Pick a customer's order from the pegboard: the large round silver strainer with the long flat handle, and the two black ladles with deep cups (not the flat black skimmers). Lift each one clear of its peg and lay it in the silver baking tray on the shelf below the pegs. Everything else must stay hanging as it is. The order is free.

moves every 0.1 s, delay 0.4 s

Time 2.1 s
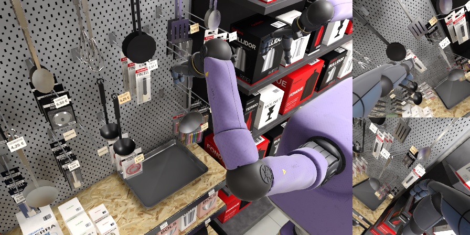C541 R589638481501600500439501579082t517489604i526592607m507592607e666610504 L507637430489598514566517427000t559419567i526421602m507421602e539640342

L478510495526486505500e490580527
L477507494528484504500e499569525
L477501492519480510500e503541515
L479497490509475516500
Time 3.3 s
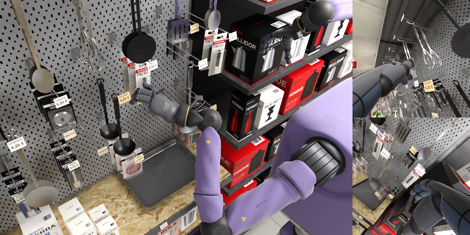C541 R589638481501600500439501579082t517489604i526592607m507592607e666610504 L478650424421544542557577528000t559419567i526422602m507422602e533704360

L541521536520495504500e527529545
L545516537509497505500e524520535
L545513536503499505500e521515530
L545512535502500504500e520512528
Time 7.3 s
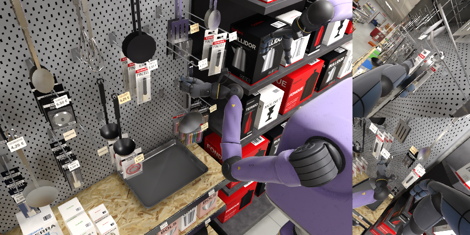C541 R589638481501600500439501579082t517489604i526592607m507592607e666610504 L512678502434500575575500566000t559419567i526464581m507464581e557722425

Lt496498500i500502493m500502493
Lt496498500i500502492m500502492
Lt496498499i500502492m500502492
Li500502491m500502491
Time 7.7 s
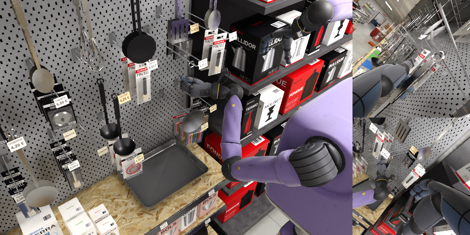C541 R589638481501600500439501579082t517489604i526592607m507592607e666610504 L512678502434500575575500566000t557418567i526468575m507468575e557722425

Li500501491m500501491
Lt498500500i500501491m500501491
Li500501491m500501491
Lt499500500i500500491m500500491
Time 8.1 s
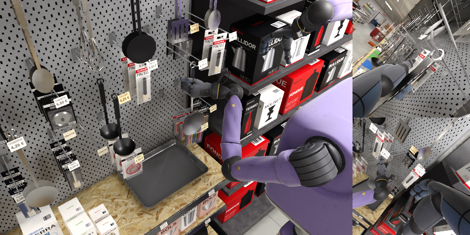C541 R589638481501600500439501579082t517489604i526592607m507592607e666610504 L512678502434500575575500566000t553416567i526471568m507471568e557722425

Li500500491m500500491
Lt501500500i500500491m500500491
Lt503501501i500500491m500500491
Lt506502501i500499491m500499491
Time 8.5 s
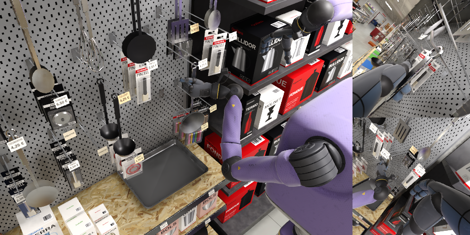C541 R589638481501600500439501579082t517489604i526592607m507592607e666610504 L512678502434500575575500566000t551416567i526474563m507474563e557722425

Lt507503501i500499491m500499491
Li500499491m500499491
Li500499491m500499491
L502499498499500499500m500499491
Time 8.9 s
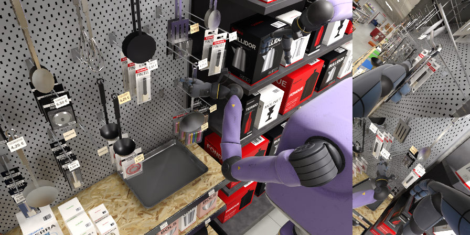C541 R589638481501600500439501579082t517489604i526592607m507592607e666610504 L512678502434499575575500566000t554416567i526477559m507477559e557722425

Lm500499491
hold
Lm500499491
hold
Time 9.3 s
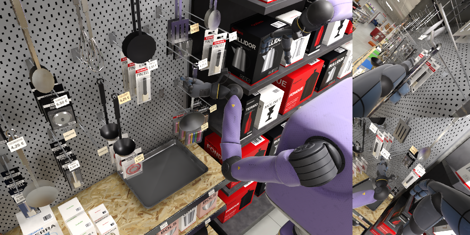C541 R589638481501600500439501579082t517489604i526592607m507592607e666610504 L512678502433499575575500567000t558418567i526478557m507478557e557722425

L501496496498499499500
L500494493498497499500
L500494493498495499500
L501496494498494498500
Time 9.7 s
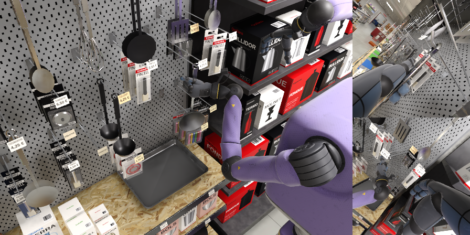C541 R589638481501600500439501579082t517489604i526592607m507592607e666610504 L512678502433498574574500567000t558418567i526478557m507478557e557722425

L502497494498493499500m500498491
L502499495499492499500m500498491
L501499496499493499500i500497497m500498493
L501498497499495500500i500497498m500499494
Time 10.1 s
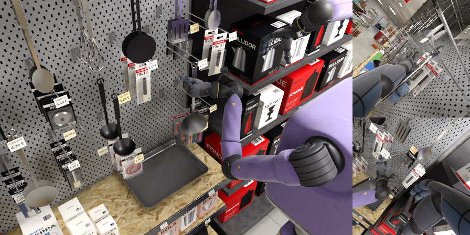C541 R589638481501600500439501579082t517489604i526592607m507592607e666610504 L511677500429499570570500571000t558418567i526479554m507479554e557721426

hold
L502498498500499500500m500498496
Lm500498494
hold
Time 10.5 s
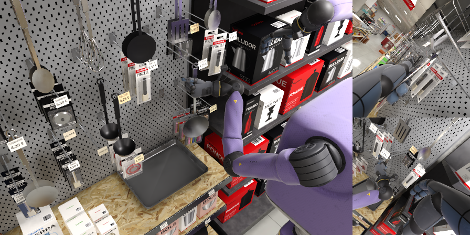C541 R589638481501600500439501579082t517489604i526592607m507592607e666610504 L511677498421501562562501579000t558418567i526480553m507480553e558720429

L502498499m500498493
L504496495
L506493490501500501500i500496498
L507493489
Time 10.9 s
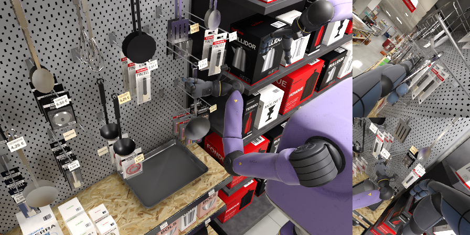C541 R589638481501600500439501579082t517489604i526592607m507592607e666610504 L511676498421501561561500579000t558418568i526480553m507480553e559719429

L507494490i500497498m500498495
L508494491
L508495491i500496497m500497493
L508497491e498501497
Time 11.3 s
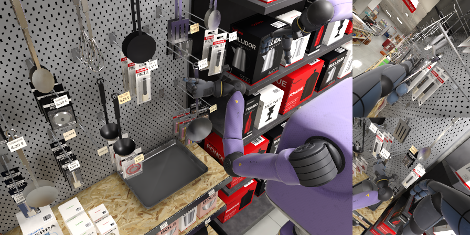C541 R589638481501600500439501579082t517489604i526592607m507592607e666610504 L512675495421500561561500579000t558418568i526480552m507480552e559720429

L508499491e498502496
L507504493e501504495
L506508493
L509509489
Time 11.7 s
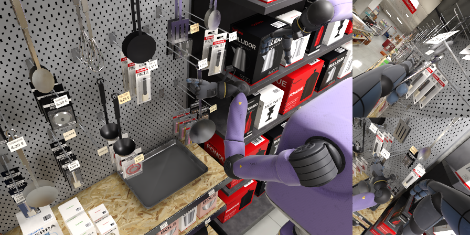C541 R589638481501600500439501579082t517489604i526592607m507592607e666610504 L515673491421500561561500579000t558418568i526480552m507480552e559721427

L513509485
L516508480497502501500
L516508478494505503500
L510508483490508505500e490509468
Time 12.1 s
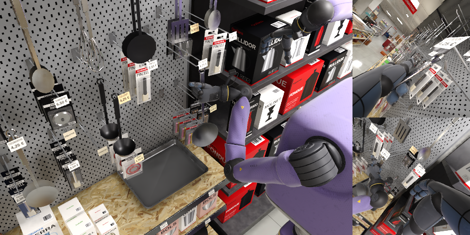C541 R589638481501600500439501579082t517489604i526592607m507592607e666610504 L517676488421500561561500579000t558418568i526480552m507480552e559723424

L503507491488510507500
L500507495487511508500
L500507495487512508500
L500506494487512507500
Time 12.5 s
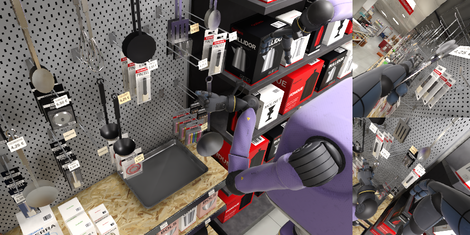C541 R589638481501600500439501579082t517489604i526592607m507592607e666610504 L524681479425502567566510574000t558418568i526480552m507480552e558730412

L500506494487511507500
L501506494487511508500e481489466
L501507495487511508500
L500506495487511508500
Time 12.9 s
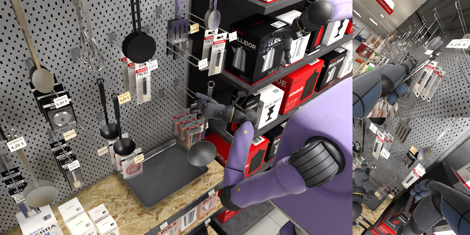C541 R589638481501600500439501579082t517489604i526592607m507592607e666610504 L523685478438508578576531557000t558418567i526480552m507480552e552730397

L500506495487512507500
L501506495487512507500
L501506495487511508500
L501505495487511508500e484472472
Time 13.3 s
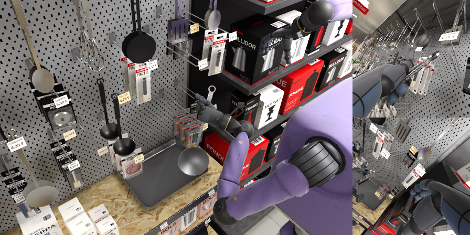C541 R589638481501600500439501579082t517489604i526592607m507592607e666610504 L523688476448516584579548539000t558418567i526480552m507480552e546726386

L501505495487511508500e484469473
L501506496487511507500
L501506496487511507500
L501504496489510507500
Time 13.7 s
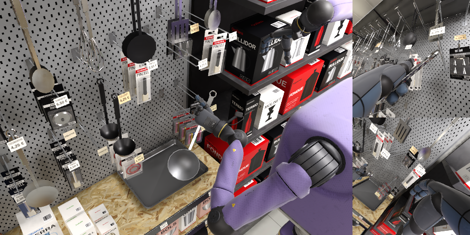C541 R589638481501600500439501579082t517489604i526592607m507592607e666610504 L523692474463529588576564511000t558418567i526480552m507480552e537715368

L501503496490508506500
L501502498493506504500
L502500499495504503500
hold
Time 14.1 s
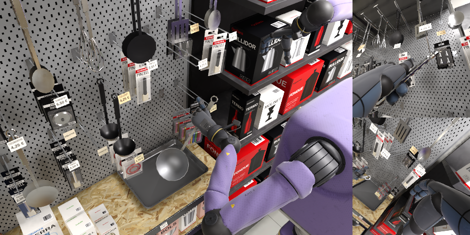C541 R589638481501600500439501579082t517489604i526592607m507592607e666610504 L523695472473542587568572487000t558418567i526480552m507480552e533702359

hold
hold
hold
hold
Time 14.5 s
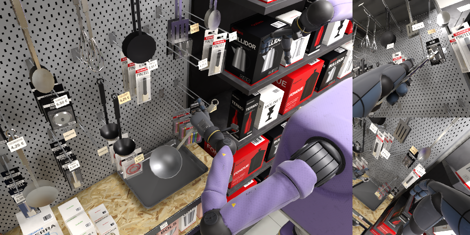C541 R589638481501600500439501579082t517489604i526592607m507592607e666610504 L523697472477547585564573477000t558418567i526480552m507480552e532698356

L503498500
hold
hold
hold
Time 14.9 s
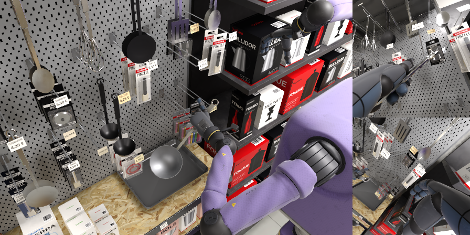C541 R589638481501600500439501579082t517489604i526592607m507592607e666610504 L523697472477547585564573477000t558418567i526480552m507480552e532697356

L502499499
R503502500e498506502 L502502500
R503505500e496512504 L502505500e503513500
R502508500e495516504 L502508500e504519500
R502511500e495518503 L502511500e504521500
R502515500e495521503 L502514500e504524500
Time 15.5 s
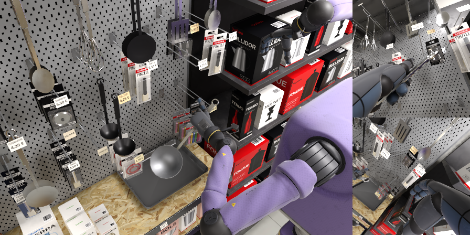C541 R589639481501600500439501579082t517489604i526592607m507592607e666611505 L523697472477547585564573477000t558418567i526480552m507480552e532698356

R503518499e495524503 L503517499e505527500
R503520499e495526504 L503519499e505529500
R502522500e495526504 L502522500e506531500
R502523500e496525504 L502522500e506530500
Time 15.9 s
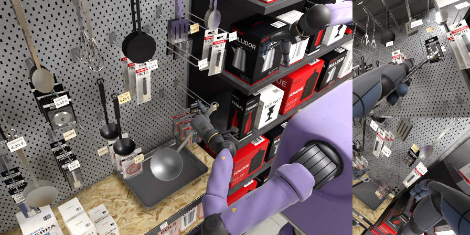C541 R589643481501600500439501579082t517489604i526592607m507592607e664617506 L523701472477547585564573477000t558418567i526480552m507480552e533705356

R502520500e497524502 L502519500e504527500
R503518499e497524501 L502518500e503526501
R503520499e497525502 L503520500e504528501
R502520500e497524502 L503519499e504527501
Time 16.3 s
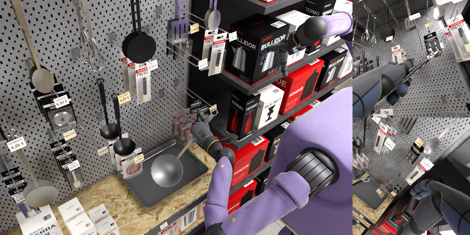C541 R589653481501600500439501579082t517489604i526592607m507592607e662630508 L523712472476547585564573477000t558418567i526480552m507480552e537721356

R502520500e497524502 L502519500e504526500
R502518500e497522501 L502517500e503524501
R502517500e498521501 L502517500499501500500e502523501
R503518500e497522501 L502518500e503524501
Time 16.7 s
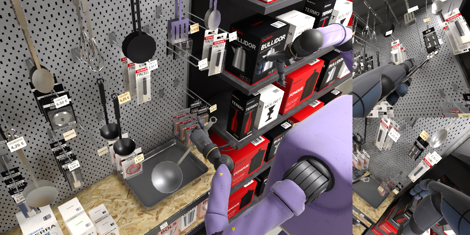C541 R589662481501600500439501579082t517489604i526592607m507592607e661638509 L523720472476547585564573477000t558418567i526480552m507480552e538730356

R503519499e497523502 L502518499e503524501
R502518499e497522501 L502518499e502524501
R502518500e497522501 L502517500e501524502
R502520500e497524502 L502519500e503525502
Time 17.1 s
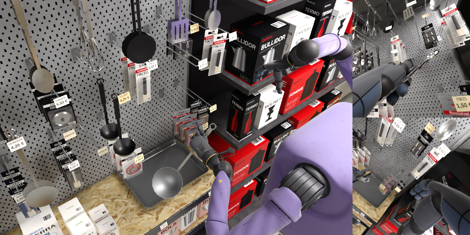C541 R589670481501600500439501579082t517489604i526592607m507592607e660648509 L523729472477547585564573477000t558418567i526480552m507480552e540742356

R502520500e497523502 L502519500e503525502
R502518500e497522502 L502518500e502524502
R502518500e497522502 L502518500e502524502
R502519500e497522502 L502518500e502524501
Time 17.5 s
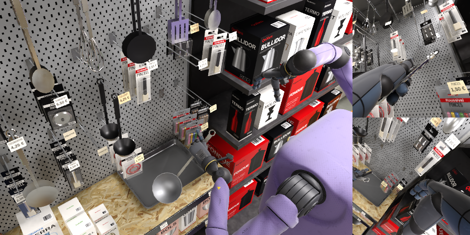C541 R589680481501600500439501579082t517489604i526592607m507592607e659660510 L523739472477547585564573477000t558418567i526480552m507480552e541756357

R502518500e497522502 L502517500e502523501
R502518500e497521502 L502518499e502523501
R502518500e497521502 L502518499e502523501
R503518500e497521502 L502517500e502523502
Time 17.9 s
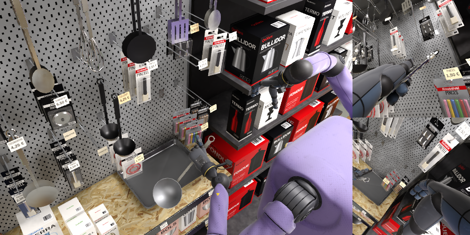C541 R589688481501600500439501579082t517489604i526592607m507592607e658668511 L523747472477548585564573477000t558418567i526480552m507480552e543764357

R502518500e497521502 L502517500e502523502
R502518500e497522502 L502518500e502523502
R502517499e496522502 L502517500e501523502
R502519499e496522502 L502518500e502524502
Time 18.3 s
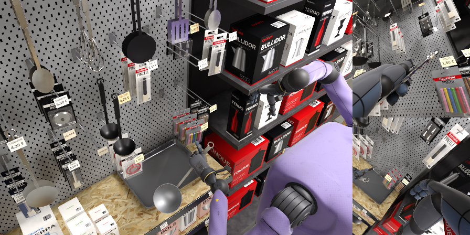C541 R589698481501600500439501579082t517489604i526592607m507592607e657679512 L523756472477547585564573477000t558418567i526480552m507480552e544777358

R502519500e496522502 L501518500e502523502
R502518500e496522503 L502518500e503523502
R502517500e496521502 L502517500e502523502
R502518500e496521502 L502517499e501523502
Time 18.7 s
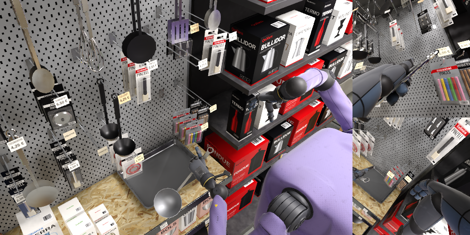C541 R589705481501600500439500579082t517489604i526592607m507592607e656686513 L523764472477547585564573477000t558418567i526480552m507480552e545785358

R502520500e496523503 L502519499e503525502
R502520499e495523503 L502520500e504526503
R502518499e496521502 L502518500e502524503
R502518500e497520503 L502518500e502524503
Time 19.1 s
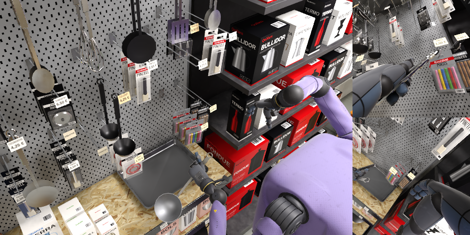C541 R589715481501600500439501579082t517489604i526592607m507592607e654698514 L523773472477547585564573477000t558418567i526480552m507480552e547798359

R502519500e497520503 L502518500e504525503
R502518500e498519503 L502517500e504524503
R503517499e498517502 L502517500e504524503
R503517499e498517502 L501517499e504524503
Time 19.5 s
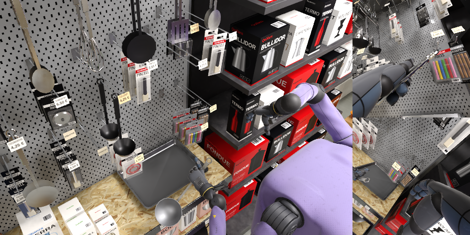C541 R589723481501600500439501579082t517489604i526592607m507592607e652705515 L523781472477547585564573477000t558418567i526480552m507480552e548807360

R502515500e498517502 L501514499e502524504
R502512500e498516501 L502511500e499523505
R502509499e499512500 L502508500e501519505
R502505499e499507500 L502505500500501501500e504514504
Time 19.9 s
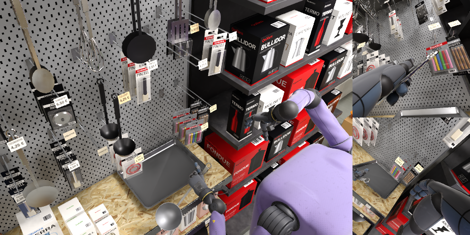C541 R589733481501600500439500579082t517489604i526592607m507592607e651715516 L523791472477547585564573477000t558418567i526480552m507480552e551821361

R503502498 Le506509503
L502500499
hold
hold
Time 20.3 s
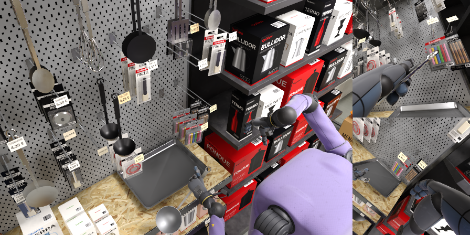C541 R589738481501600500439500579082t517489604i526592607m507592607e651720516 L523796472477547585564573477000t558418567i526480552m507480552e552829364

hold
L502499500
L500501499498500501500
L495505499496501502500
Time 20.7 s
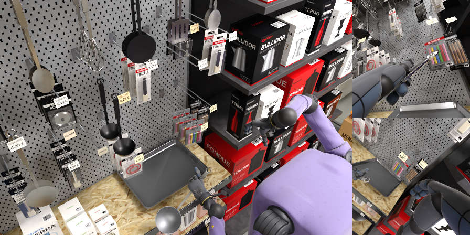C541 R589738481501600500439500579082t517489604i526592607m507592607e651720516 L523796472477547585564573477000t558418567i526480552m507480552e554830364

L490511500493502504500
L485516502489502505500
L482519508486504505500
L481521518485506505500
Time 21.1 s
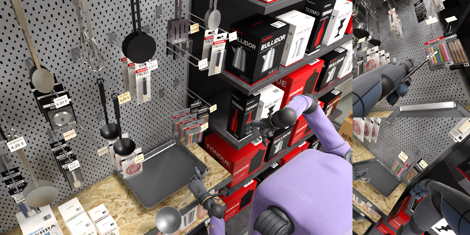C541 R589738481501600500439500579082t517489604i526592607m507592607e650720516 L523797472477548584563573475000t558418567i526480552m507480552e552829363

L481519530484507504500
L483515540484508502500e470489540
L488510547486508500500e478498551
L493507551488508498500e478493555
